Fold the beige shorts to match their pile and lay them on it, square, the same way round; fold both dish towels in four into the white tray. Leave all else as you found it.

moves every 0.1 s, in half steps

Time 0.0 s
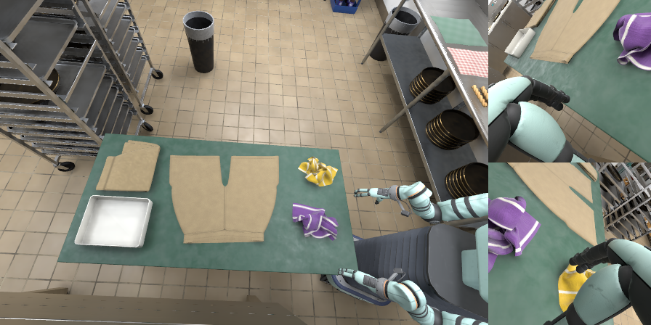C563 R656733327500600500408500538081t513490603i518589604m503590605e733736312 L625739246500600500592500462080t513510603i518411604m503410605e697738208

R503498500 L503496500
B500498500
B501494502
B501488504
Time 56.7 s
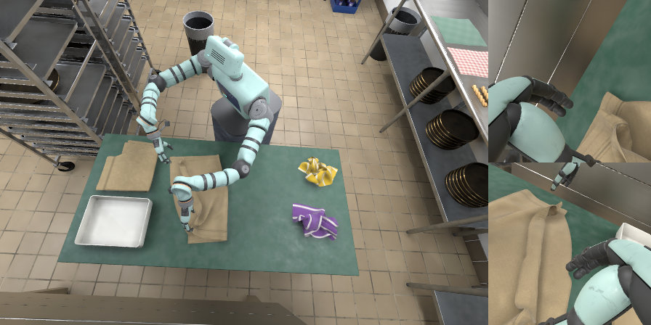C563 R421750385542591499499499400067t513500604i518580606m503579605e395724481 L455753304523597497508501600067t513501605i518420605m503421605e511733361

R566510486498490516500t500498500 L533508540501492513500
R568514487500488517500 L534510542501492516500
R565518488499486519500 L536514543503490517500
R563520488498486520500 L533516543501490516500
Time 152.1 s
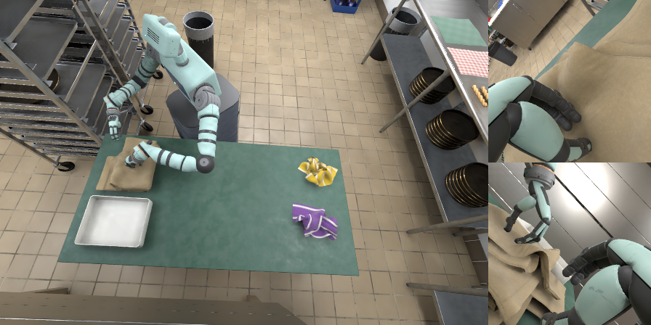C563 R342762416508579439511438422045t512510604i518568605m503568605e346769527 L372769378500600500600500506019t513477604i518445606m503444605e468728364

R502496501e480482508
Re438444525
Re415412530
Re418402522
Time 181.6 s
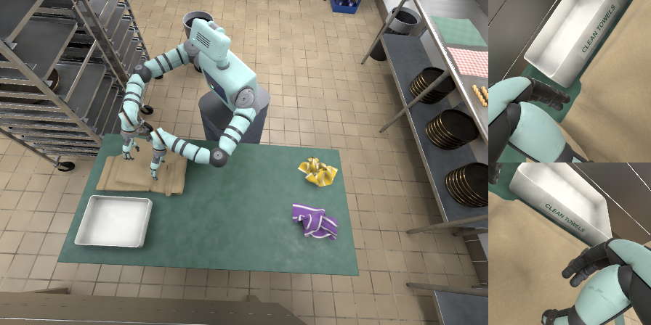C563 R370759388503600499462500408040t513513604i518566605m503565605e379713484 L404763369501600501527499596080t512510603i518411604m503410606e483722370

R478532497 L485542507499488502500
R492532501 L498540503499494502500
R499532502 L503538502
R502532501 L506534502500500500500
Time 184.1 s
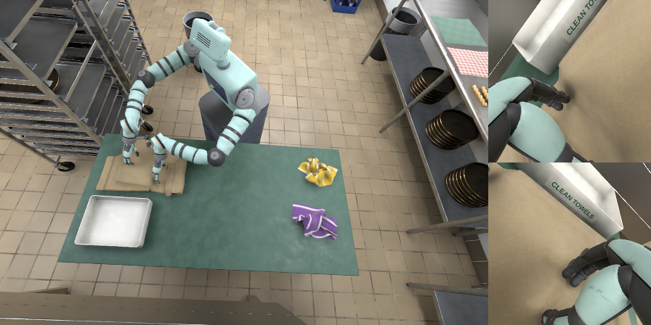C563 R367771387501600500462500407040t513513604i518565606m503565605e381719483 L403776369500600501521499598080t512510603i518411604m503410606e481728373

hold
hold
hold
Rt499500500 L512500501
L523502502
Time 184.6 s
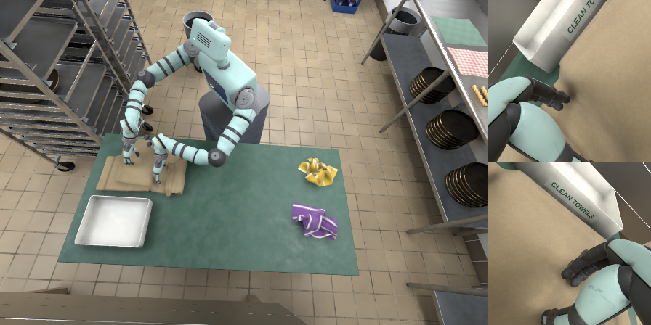C563 R367771387501600500462500407040t513513605i518565606m503565605e381719483 L404776369500600501521499598080t512510603i518411604m503410606e481729373

Ri500500499m501502501 L530504502
L533504499
Ri500501499 L533500499497498500500
L533500499
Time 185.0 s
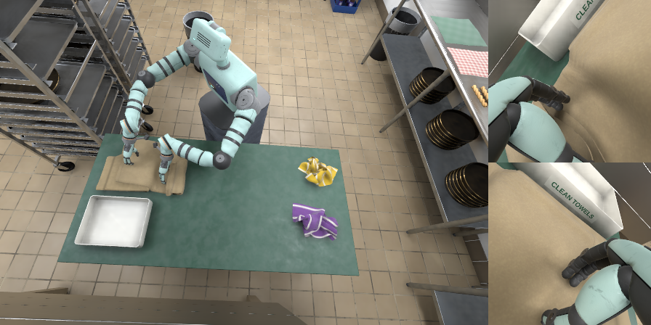C563 R367771387501600500462500407040t513513605i518565605m504565605e381719483 L410777369500600500520500598080t513511603i518411604m503410606e487729370

Rt499499499 L534500500500500500500
Rm500503500 L536498501
L539498501
L539498501
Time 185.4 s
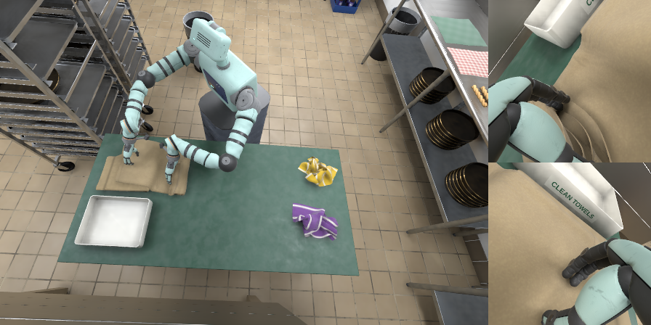C563 R367771387501600500462500407040t513513604i518566605m504565605e381719483 L419777369499600500520500598080t513511603i518411604m503410606e494729367

L539498501
Ri500500501 L540498499
L543498499500498500500m500501499
R502504504t500500501 L543498499
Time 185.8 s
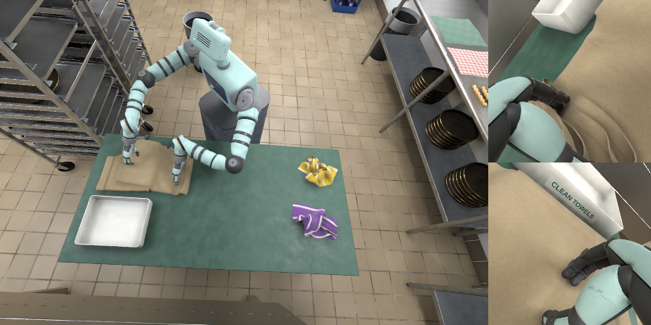C563 R367771387501600500462500407041t513513604i518566605m504566605e381719483 L427777369499600500520500598080t513511603i518411604m503410606e502728365

Rm499502501 L542498500
L542498500
L542498500501498498500
R502502501m500502501 L542498500
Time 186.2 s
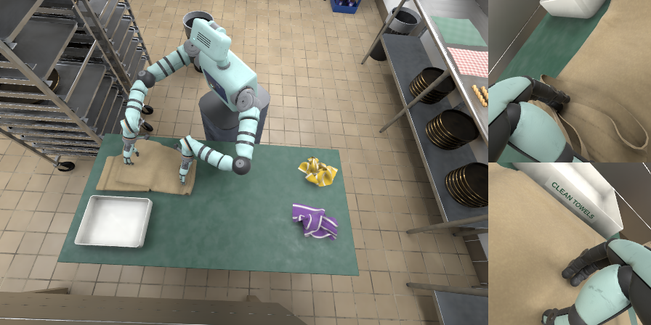C563 R367771387501600500462500407040t513514605i518566606m503566605e381719483 L436777368499600500519500598080t513511603i518411604m503411605e510727363

L543498499
R500504503 L543498499m500499501
Rt500499500m500502501 L542498500t499499500
R502502504 L542498500498498499500
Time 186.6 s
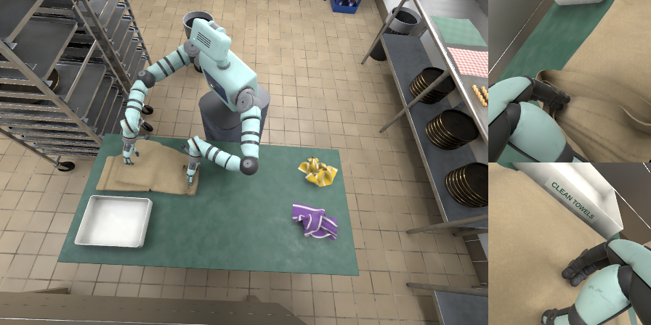C563 R367771387501600500462500407040t513513605i518566606m503566605e381719483 L447777368499600500519500598080t513510603i518411604m504410605e519724362

L540498499t499498499
L537498499
L537496499t500501500
R500504503i500500499 L536496501t501501501
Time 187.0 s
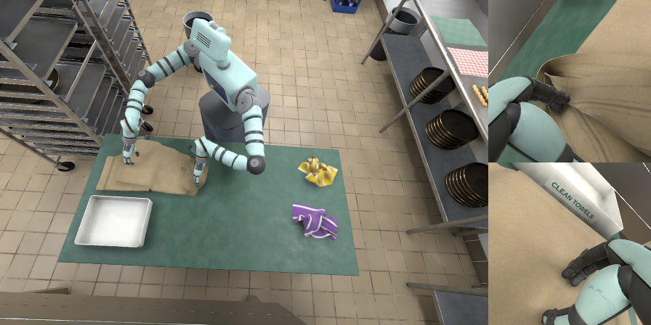C563 R367771387501600500462500407040t513513605i518566606m503566605e381719483 L456777368500600499518501598080t512510603i518411604m504410606e527722362

L536498501
Rt500499499 L534498500t500501500
L532498500501498498500
R500502503 L530498499
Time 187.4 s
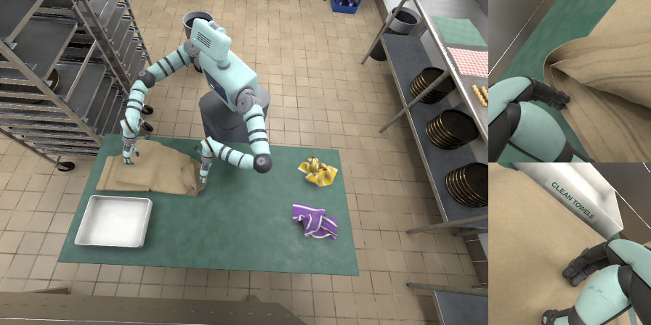C563 R367771387501600500462500407040t513513604i518566605m503566605e381720483 L463777367500600500517500599080t513511603i518411604m504410606e534718362

Rt500499500i501500500 L529496501
L526496501
R502504504 L516496502
Ri500500501
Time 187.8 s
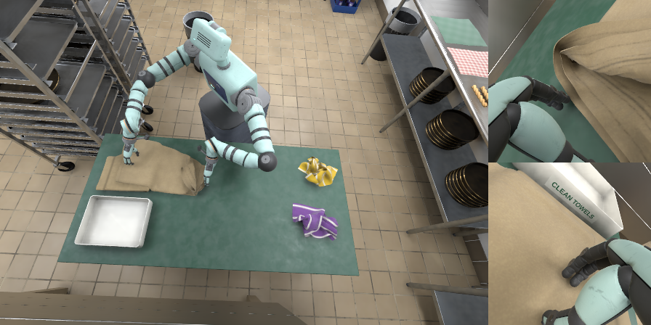C563 R367771387500600500462500407041t513513604i518566605m503566605e381720483 L468777367500600500517500599080t513511603i518411604m504410606e539715363

R500502503
Rt500499501m500502500
L499498502
R502504504
L499498502
L499500502
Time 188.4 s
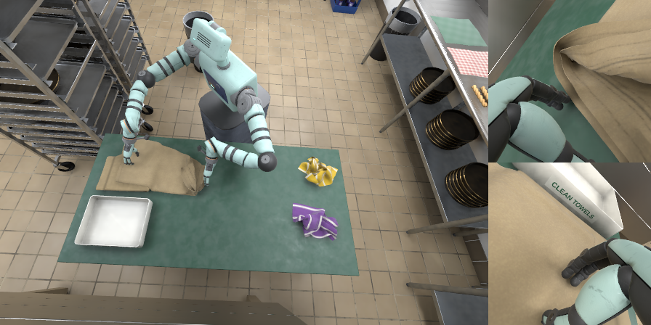C563 R367771387501600500462500407040t513513605i518566606m503566605e381720483 L467778367500600500517500599080t513511603i518411604m504410606e539716363

R500502503
L499498502
R500504503
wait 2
Rm500501501 L501478506500502500500
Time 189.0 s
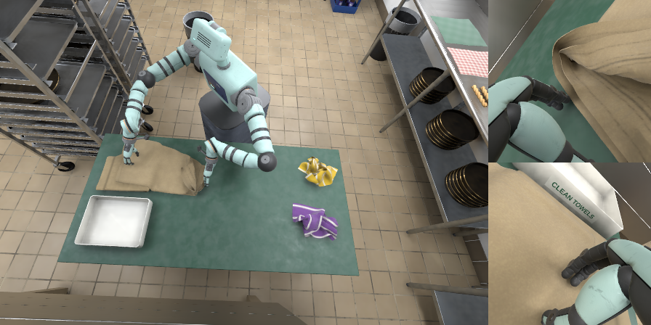C563 R367771387501600500462500407040t513513605i518565606m503566605e381720483 L467778367500600500517500599080t513511603i518411604m504410606e539716363

L502456511499504502500
R502502504 L505444513500506500500
Rt501499499i500500499 L505440513500508500500
L502440514500508500500
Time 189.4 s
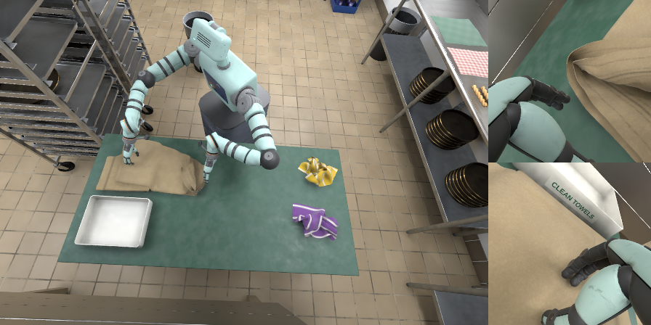C563 R367771387501600500462500407040t513513605i518565605m503566605e381719483 L468767369499600500522500598080t513511603i518411604m504410606e541708363

L498442513500510500500
R500504503 L484446516500512500500e491490499
L468450521500512500500
Rt500499501i499500501 L454456526500512500500
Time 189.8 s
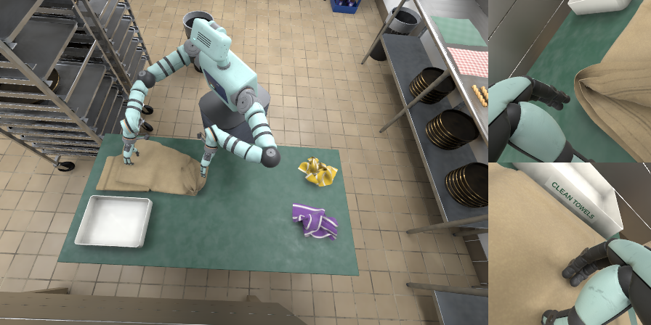C563 R367771387500600500462500407041t513513604i518566605m503566605e381720483 L466757372499600500529501596080t513511603i518411604m504410606e539705363

L446464528500512500500
Rm501501501 L447472526500510500500
L454480524500508500500
L472488515
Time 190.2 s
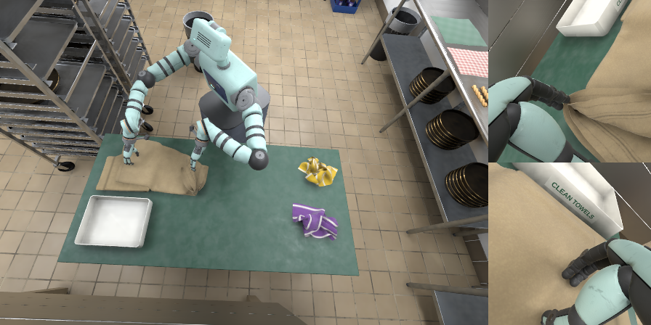C563 R367771387500600500462500407040t513513605i517565606m504565605e381720483 L454750378500600500537500593080t513511603i518411604m504410606e526706360

hold
R502502504t501500500i500501500m500502501
Rt501500500
Rt500499500m500502500
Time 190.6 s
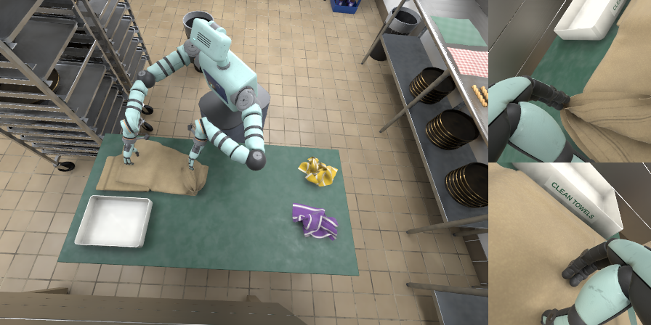C563 R367771387500600500462500407040t513513605i517566605m504566606e381719483 L453749378499600500537500593080t513511603i518411604m504410606e525706360

Rt500499500i501500500 L497498500t500497501i500503501m500503500
L484500498500496500500t500492502i500509501m500509500
L467502494500492500500t500488502i500512501m500512500
R500504503 L455504490500492500500t500491501m500511500
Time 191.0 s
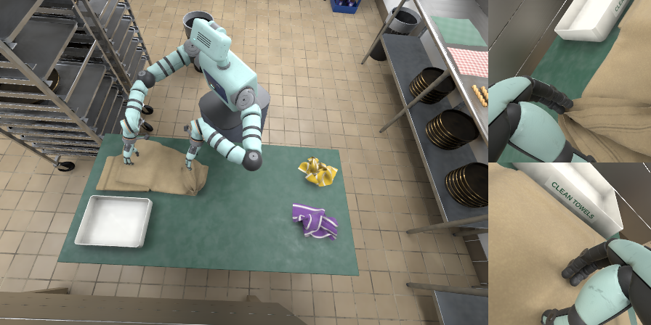C563 R367771387501600500462500407040t513513605i518566605m504566605e381720483 L448750377500600500534500594069t513502605i518422606m504419606e521707360

Rm499501501 L448508490500490500500t500496500i500502500m500504500
L445514488500488500500t500498499i500501499m500504499
L445520488500488500500t500498500
L445526488499486502500t500501500i500499500m500500499
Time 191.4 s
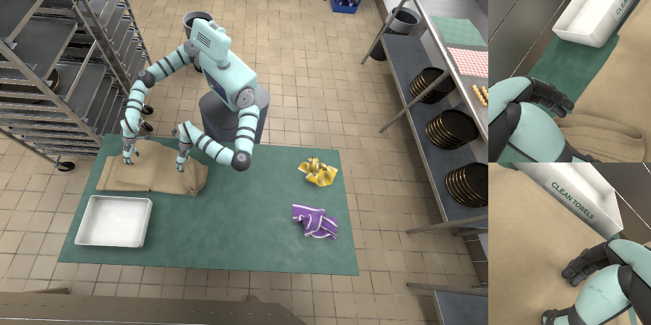C563 R367771387501600500462500407040t513513605i518565605m503566605e381720483 L436754374500600501525499597062t513499605i518424605m504424605e509711361

Rt499500500 L446530486499486502500t500494500i500503500m500502500
Rm500502500 L449534488500486500500t500499499i500501500m500500501e448538514
L454538489499486502500t500498500i500503500m500502500
L460546491499488502500i500499500m500500501
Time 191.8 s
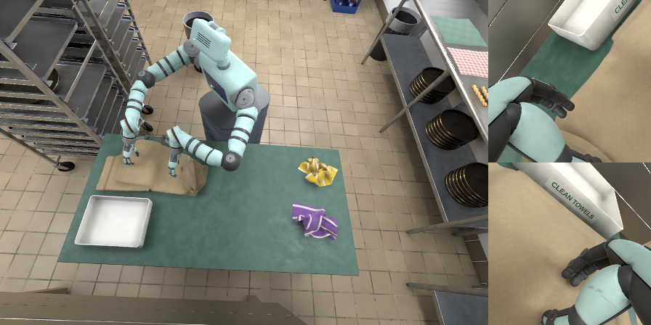C563 R367771387501600500462500407040t513513604i518565605m503566605e381720483 L425763371500600501514499599059t513497604i518425605m504425605e498718363

Ri500501500 L467552494499490502500
L482550497499494502500m500499500
L497546500
L503542502
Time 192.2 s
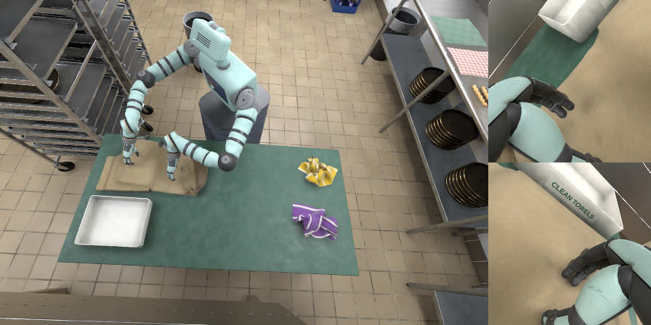C563 R367771387501600500462500407040t513513604i518566605m503566605e381720483 L421773370500600500510500599060t513497605i518425605m504424605e494725366

L504534501
Rt500499500i499500499m500501501 L502518501500498500500
Rt500499500
R502504504t500499500
Rt501500500i500501500
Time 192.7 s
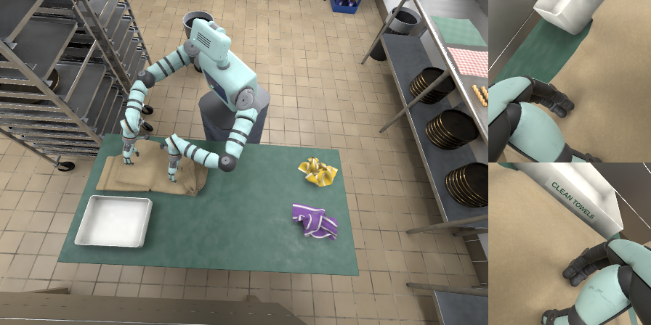C563 R367771387501600500462500407040t513513604i517566605m503566605e381720483 L422778370500600500510500600060t513497605i518424605m504424605e494728367

Rt501500500
Rt500499500i500500501
Ri500500501 L502496501
Rt500499500
hold
Ri501500500
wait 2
L512498504
L524498505
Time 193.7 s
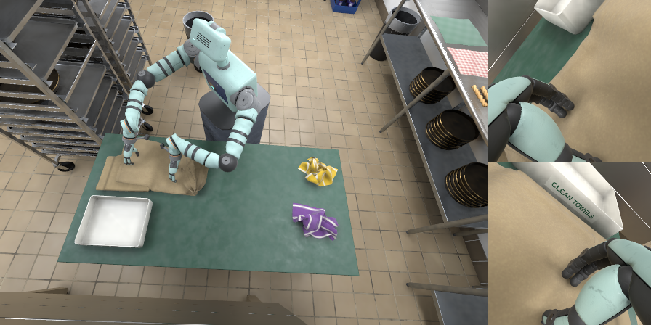C563 R367771387501600500462500407040t513513604i518566605m504566605e381720483 L423778370500600500510500600060t513497605i518424605m504424605e495728366

L527498504
L528496503
L529498504
L531498505
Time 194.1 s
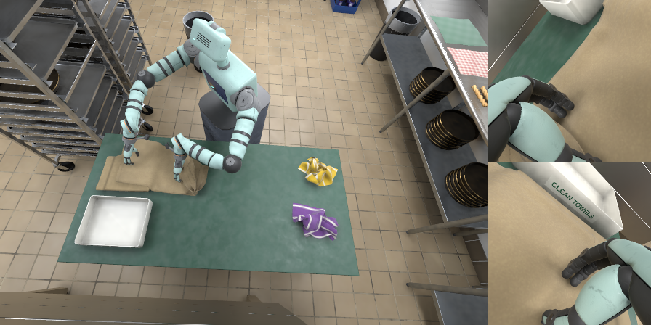C563 R367771387501600500462500407040t513513604i518566605m504566605e381720483 L429778370500600500510500600060t513497605i518424605m504424605e500727365

Rt500499501m500500501 L534498504
L535498503498502499500
L537498504
Rt500499500 L537498504
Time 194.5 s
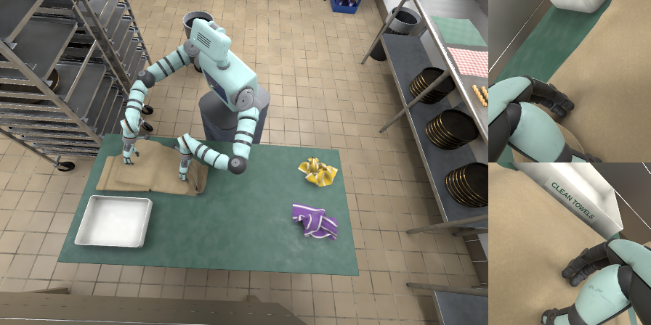C563 R367771387501600500462500407040t513513605i518566605m504566606e381720483 L435778371500600500511500599060t513497605i518424605m504424605e506726363

L537498504
L537498504t500500499
L539498503
Ri499500500 L539498503
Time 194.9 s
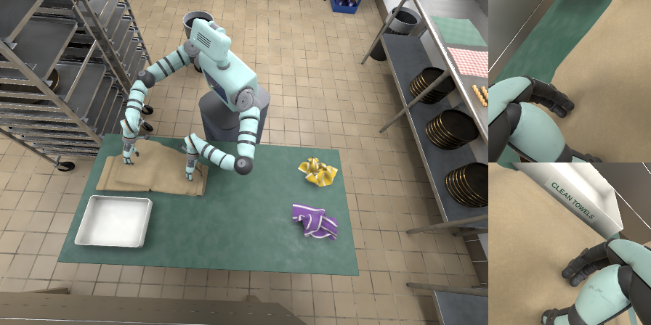C563 R367771387501600500462500407040t513513605i518566605m504566606e381720483 L445778372500600500511500599060t513497604i518424605m504424605e514724362

Rm499501500 L537498504
L537498504
R500506503 L537498504
L535498503t500500501
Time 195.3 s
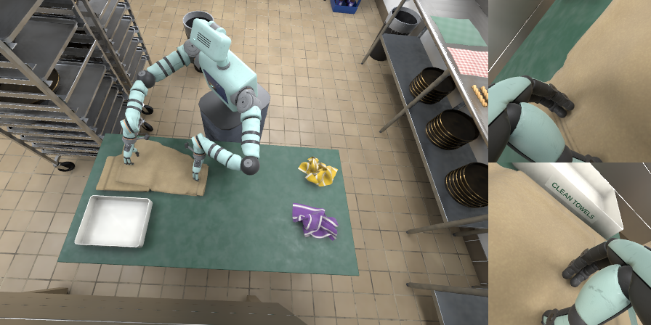C563 R367771387501600500462500407040t512513605i517566605m503566605e381720483 L453778372500600499511501599060t513497604i518424605m504424605e521722361

R500504503m500501500 L535498503
Ri501500500 L536498501t499500501m499501500
Rt501499499m501501500 L533498502t498500500
L532500503
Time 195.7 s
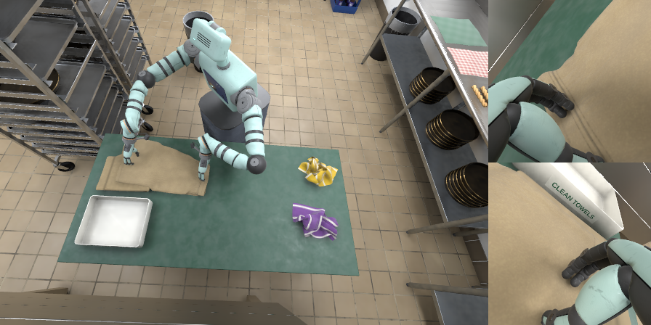C563 R367771387501600500462500407040t513513605i518565605m503566605e381720482 L461778372500600500511500599060t515497605i518424605m503424605e528720361

Ri500500501 L530500502
Rm500501501 L529498501t497501499
L528500503t496501499
Rt500500501 L523498502
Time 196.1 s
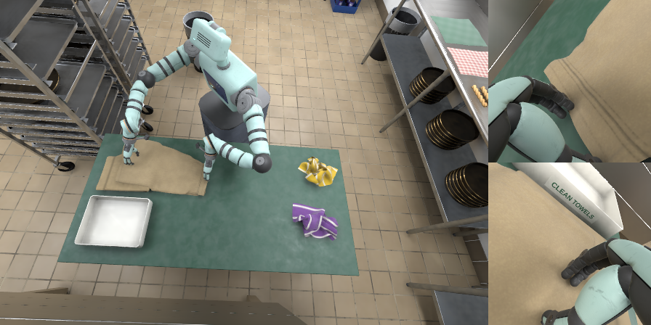C563 R367771387501600500462500407041t513512604i518565606m504566605e381720483 L467778372500600500511500599059t512497604i518424605m503425605e534717362

Ri500501500 L513496502t500501500
Lt501500500
hold
Ri500501499
hold
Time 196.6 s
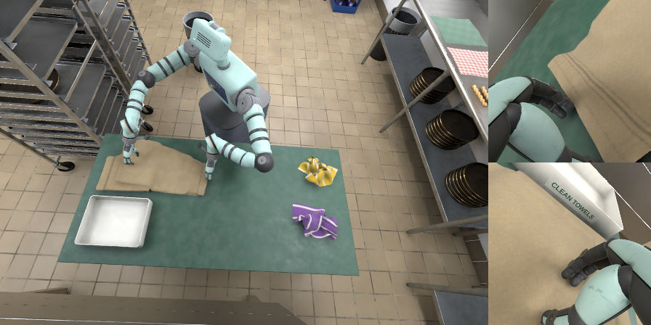C563 R367771387501600500462500407040t513513605i518565605m503566605e381720483 L469778372500600500511500599060t512497604i518424605m503425605e536716362

L500496500
L503488500500506500500
L505476496500514500500
L508468496500520500500
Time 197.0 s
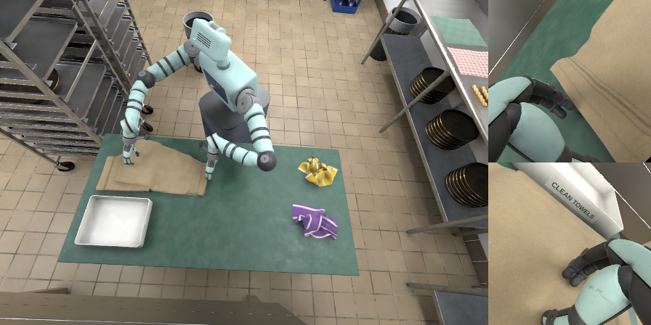C563 R367771387501600500462500407040t513513605i518565605m503565605e381720482 L470776372500600500516500599060t512497604i518424605m503425605e538714363

L508464496500522500500
L506462495500524500500
Rt500501500i500501501 L503462495500528500500e543482516
L502462494500530500500e548498519
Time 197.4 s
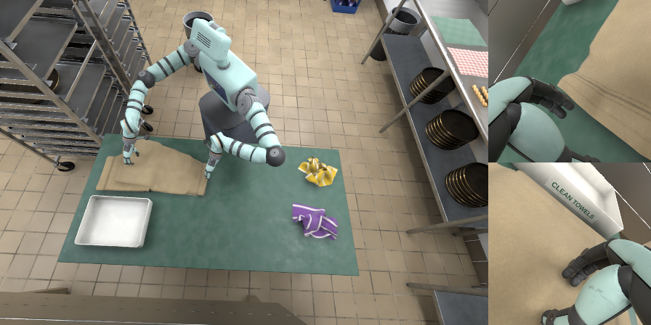C563 R367771387501600500462500407040t513513605i518566605m503565605e381720482 L471768370500600500534500594060t512497604i518424605m503425605e547706365

L502464494500530500500e543490519
L500464493500532500500
Rm500501501 L497466493500532500500
L497468493500532500500
